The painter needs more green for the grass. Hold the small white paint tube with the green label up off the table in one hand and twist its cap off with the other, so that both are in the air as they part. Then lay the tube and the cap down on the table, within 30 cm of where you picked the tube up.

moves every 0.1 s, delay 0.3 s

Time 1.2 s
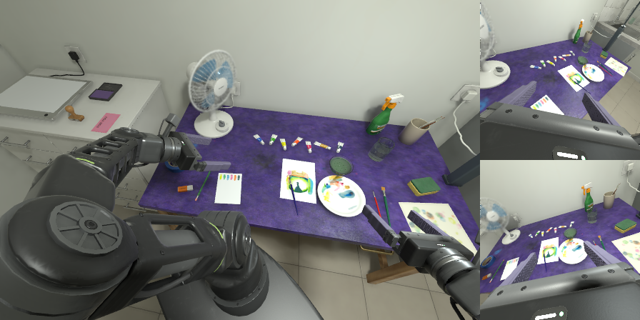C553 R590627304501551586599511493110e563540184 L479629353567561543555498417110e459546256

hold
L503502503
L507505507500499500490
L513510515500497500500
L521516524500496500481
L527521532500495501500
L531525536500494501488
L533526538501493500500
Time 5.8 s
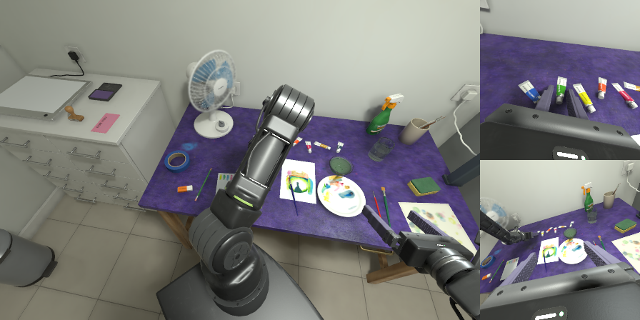C553 R590627304501552586599511493110e562540184 L535694427532563571591500459032e522576340

L500499499500500500497
L500499499500500500496
hold
L500499499500500500497
hold
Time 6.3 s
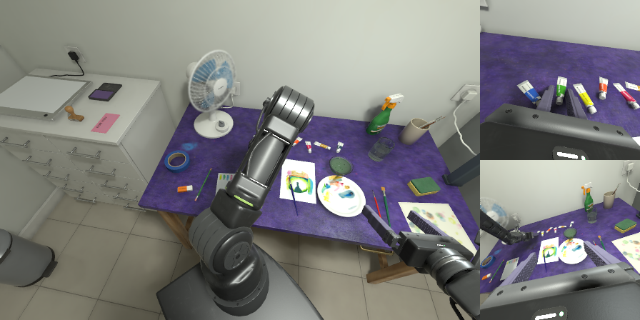C553 R590627304501552586599511493110e562540184 L535695428532563571591500460028e522577340

L500499499500500500497
hold
L499498499501500500497
hold
L500499499500500500497
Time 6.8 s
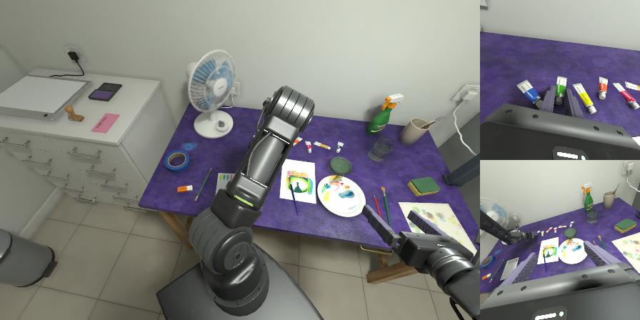C553 R590627304501552586599511493110e562540184 L535695428531563571591500460022e522577340

hold
hold
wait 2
R498501503500497500497 L500491499
R496504507501494500492 L500482497
R495507510501492499500 L502468492500501500500
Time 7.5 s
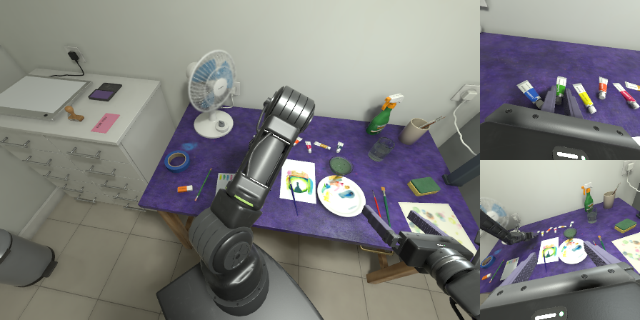C553 R590627304501552586599511493110e562540184 L535695428531563571591500460018e522577340

R494508513501489499485 L504457486500505500500
R492510518502485499500 L509459473500514500500
R490513523502483499491 L515467461500522500500
R489514525502481499500 L517477457500527500500
R488515526502480499490 L517485455500529500500
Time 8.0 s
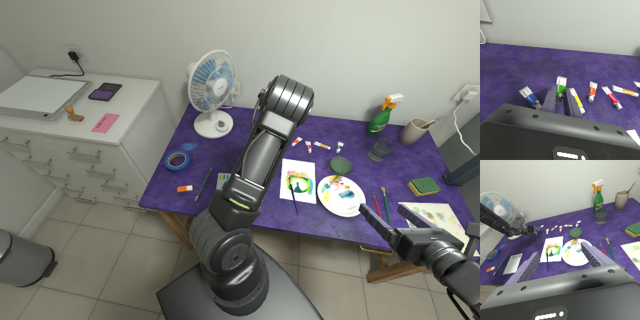C553 R588630309490551586599510506094e568540191 L536682424534563570590500457018e517566335

R489516526502480499500 L516488454500530500500
R489515525502479499490 L516488453500530500500
R488515524503480499500 L515489453499530499500
R488515524503480499490 L514489453499530500500e494496496
R489515524502480499500 L513488452499530500500e498497495
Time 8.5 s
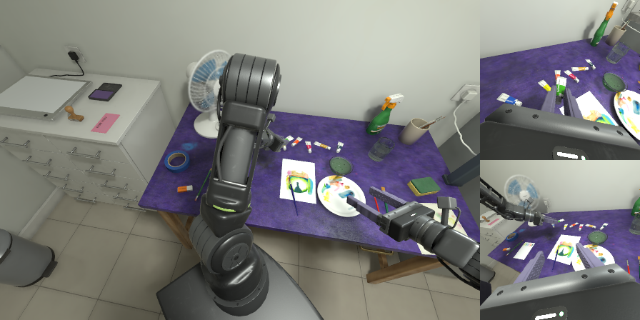C553 R582638323460548578591507542075e582548214 L545670402562563547559501420018e499553329

R490515524502480499491 L513488451499530500500
R491515523503480499500 L512489452500530500500
R491514521503482499495 L512488453500529500500
R493511518502485499500 L511489456499527500500
R495508513502489499497 L508490462499524500500
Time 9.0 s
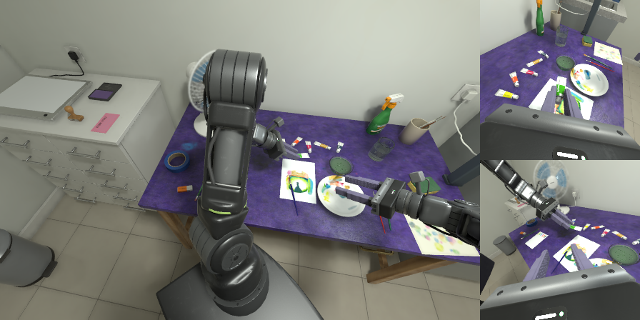C553 R576647337433547558567504574048e591564237 L553664376577563507509501400018e494550326

R496506510501492499500 L506493470500518500500
R497504507501494499500 L504495480500512500500
R499502503 L502497489500507500500
R500500501501499500500
hold
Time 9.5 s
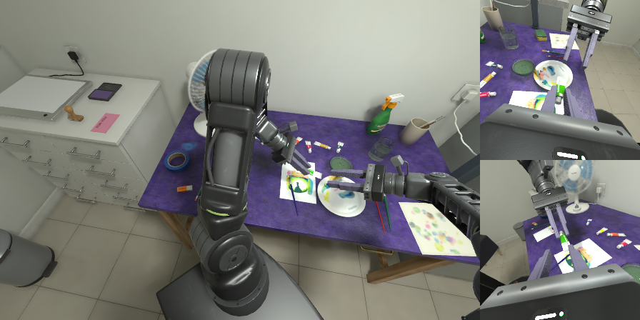C553 R572654346421547539545501589040e591582253 L558659356572563473464501407018e495549324

hold
hold
hold
R500498498
R499497497 L500499498
hold
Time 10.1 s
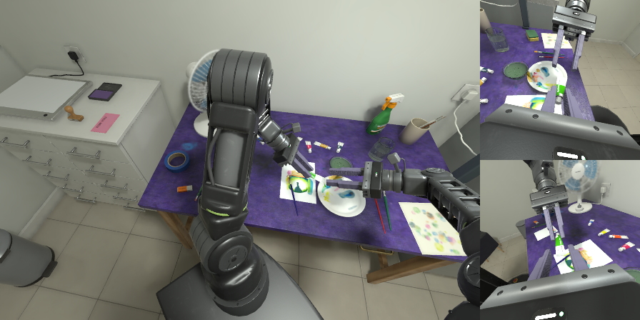C553 R572654347420547537542500591040e591585255 L559658353570563468458501409018e496549324

hold
hold
R495502501e504504499 L500499499
R490505503499500500496e504506499
R485508505e499505503
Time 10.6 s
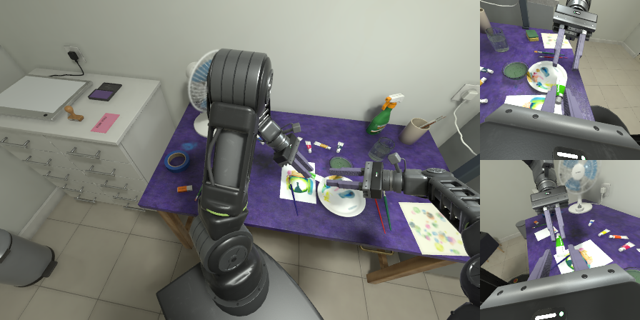C553 R572654347420547537542500591040e591585254 L559658353571563468458501409018e496549324

R482510507499501500500e496504506
R483508506
R487506504
R493503502500500500500
hold
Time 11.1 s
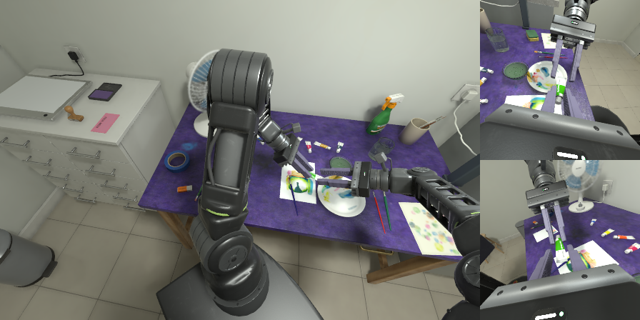C553 R565658350420547537542501591036e591587255 L559658353571563468459501409018e496549324

hold
R500498498500500500496
hold
hold
hold
R500499499500500500496
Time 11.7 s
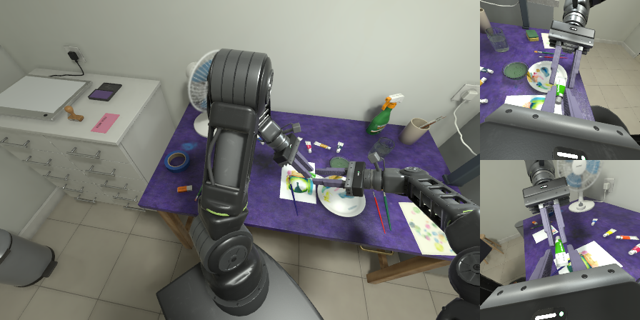C553 R562659351420547537542502591036e590587256 L559658353570563468459501409018e496549324

hold
R499499498500500500496
hold
R499499499500500500496
hold
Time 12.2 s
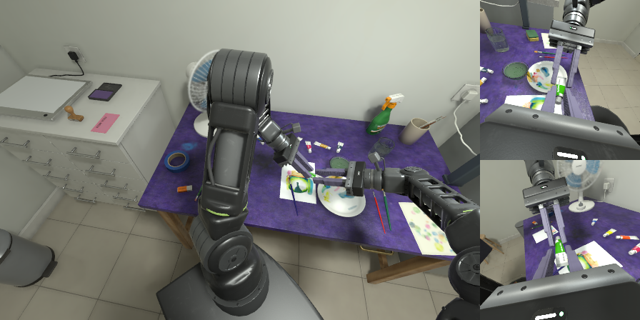C553 R563659351420547536542502591028e590587256 L559658353571563468459501409018e496549324

hold
hold
R500499498501500500496 L500499499500500500512
hold
L500499499
hold
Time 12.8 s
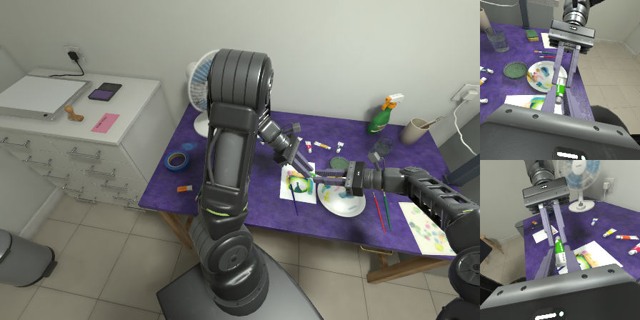C553 R562659351420547536542502591023e590587256 L559658353570563468458501409018e496549324

R499499499500500500506
hold
L500499498499500498500
L499499499498500496500
L498500500496500492500
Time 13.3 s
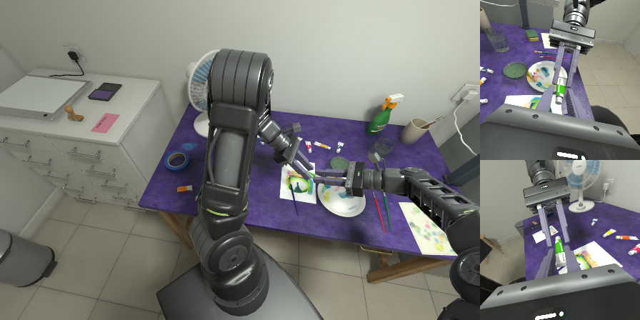C553 R562659351420547537543502590023e590587256 L559658353570563468458500409030e496549324

L497500500494500487500
L496500501496503481497e499525530
L495500501502507476500e488531536
L494500501511509472500e477533535
R500499498 L495500500521510470500e464533531
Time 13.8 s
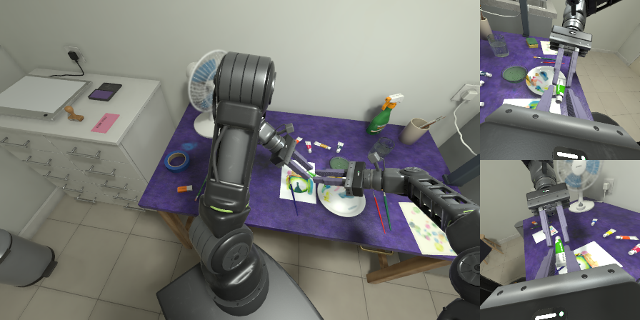C553 R562659351420547537543502590023e590587256 L558659353577552464458500409030e498553330

L495500501528510470497e456532525
L496499501533509472500e458528517
L497499500536507475500e463522510
L499498499538506478500e465516504
L500498499539506480500e466514500
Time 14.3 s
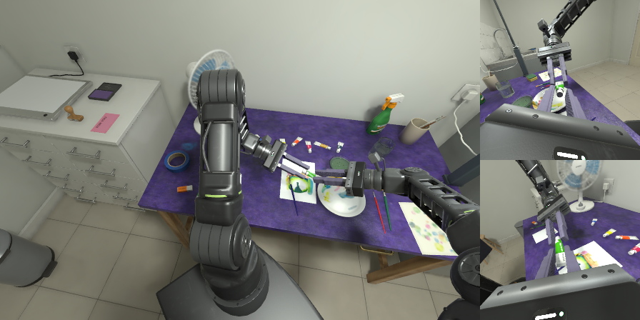C553 R563659351420547537543502590023e590587256 L556659354589519458454547425027e483570346

L500499499540506481500e471513499
L499499500540506481500
L499499499539506481500
L500499498539505481500
L500499498540505481500
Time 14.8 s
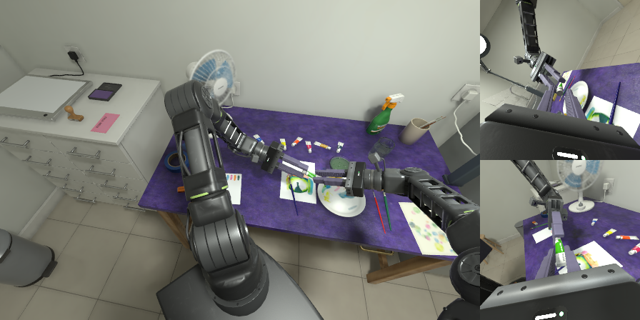C553 R563659351420547537543502590023e591587256 L555659355589513457479597485027e464579348

L500499498537505483500
L500499499529504487500
L500499499519503491493
L500499499509502495500
L500499499
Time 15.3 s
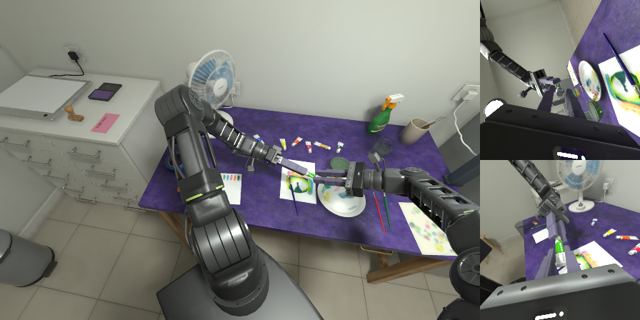C553 R563660351420547537543502590023e591587256 L555659355589513457515582556027e459582348

L500499498500500500493
L499499498500499501493
L499499499500499500494
L500499500500500500495
hold
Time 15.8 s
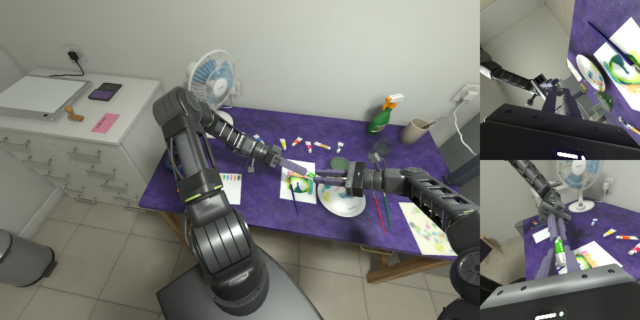C553 R563660351420547537543502590023e590587256 L555659355589513457523569568016e458583348

L500499499496499502500
R499499498500499500500 L499499499487498506500
L499499499477497511500
L500499499465495517500
L500499499457494521500
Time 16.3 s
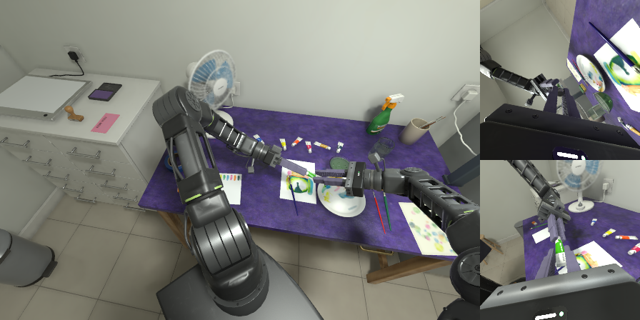C553 R563660351420547537543502590023e590587256 L555659355589513457522571567013e458583348

L500499499455493522500
L500499499455493522500
L500499499455493522500
L500499499454493522500e501500500
L500499499454493522500
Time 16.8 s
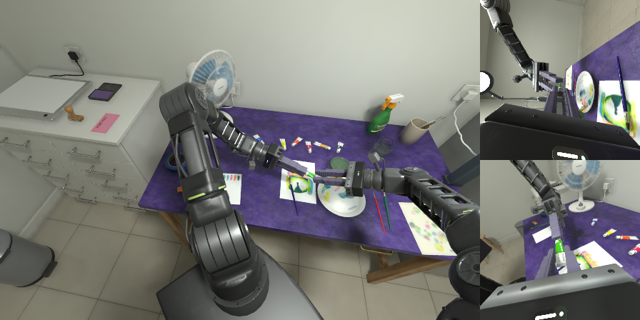C553 R563660351420547537542502591023e590587256 L555659355589513457489599507013e463580348

L500500500455494522500e500502501
L500499500455494522500e499502501
L500500499454493522500e497502500
L499500499454493522500e499501500
L499499499455493522500e501499500
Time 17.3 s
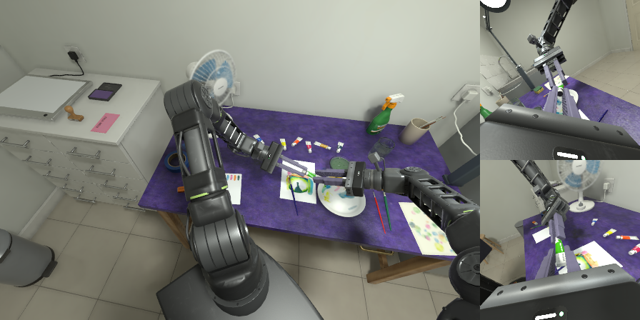C553 R563659351420547537543502590023e590587256 L555659355589513457458557430013e465579348

L499499500455493523500e499499499
L499499499455493523500
L499499499455493522500e499501500
L499499500454493522500e497503501
L498500500454493522500e498503501
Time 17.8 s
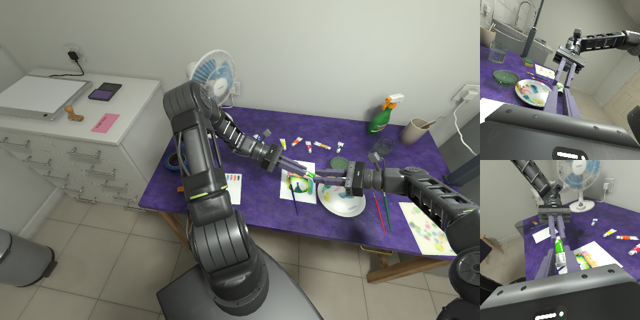C553 R562659351420547537542502591023e590587256 L555659355589512457464464414013e465579348

L498500500455494522500
L498499500455494523500e499500500
L499499500454493523500
L498499500455493522500
L498499500458494520500
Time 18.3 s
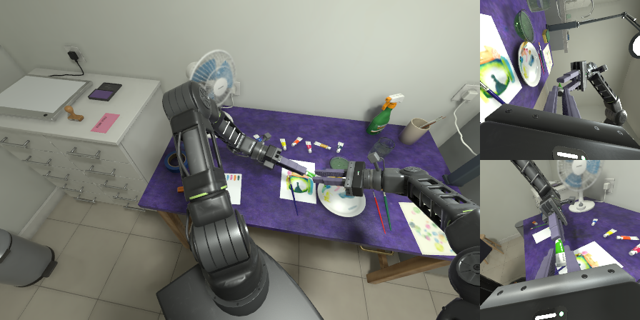C553 R562659351420547537542502591023e590587256 L555659355590512457501403475013e465579348

L498499500467495516500e504499500
L498499500478497511500
L498499500490499505500
hold
hold
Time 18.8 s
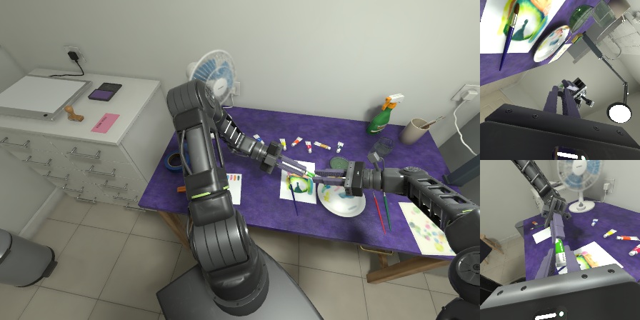C553 R562659351420547537542502591023e590587256 L554659355590512457535422551013e467578348

R502500497500500500509 L498499500501500500511
hold
hold
hold
R500498499 L500499498500500500500
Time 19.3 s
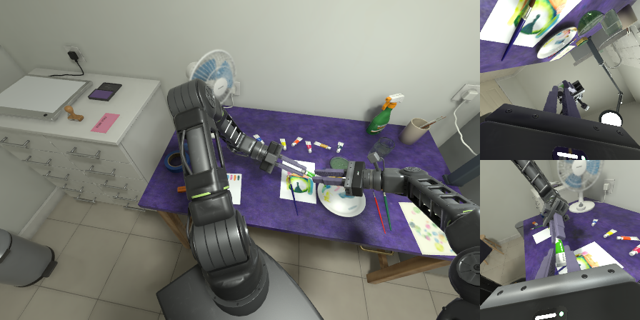C553 R562659351419546537542502591023e590587256 L554659355589512457538428558013e467578349

hold
L500499499504500498500
L500499499513502494500
L500499498524504489500
L500499498536505483500
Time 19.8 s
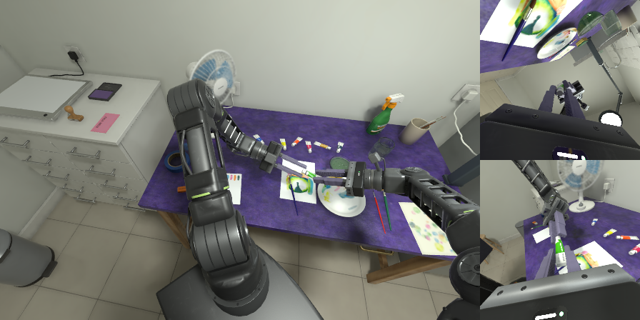C553 R563659351420547536542502591023e590587256 L554659355590513457538428558024e467578348

L500499498543506479500
L500499499545506478500e488507500
L500499499546506478500
L500499498546507478500
L500499498546507478500
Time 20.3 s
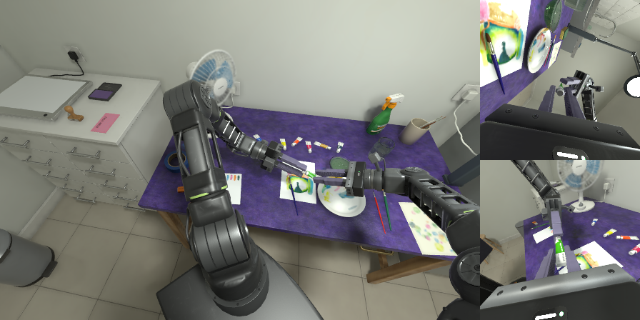C553 R563659351420547537542502591023e590587256 L554659355589513457515401502024e465579348

L500499499546506477500
L500499498546507477500e487509499
L500499499546507478500
L500499499546506478500
L500499498546506478500
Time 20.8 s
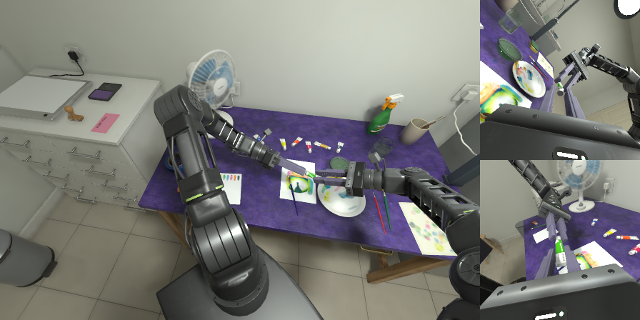C553 R563659351420547537542502591023e590587256 L554659355590512457473438426024e459582348

L500499498546507478500e484512497
L500499499546507478500
L499499499546507477500
L500499498546507478500
L500499498546506478500
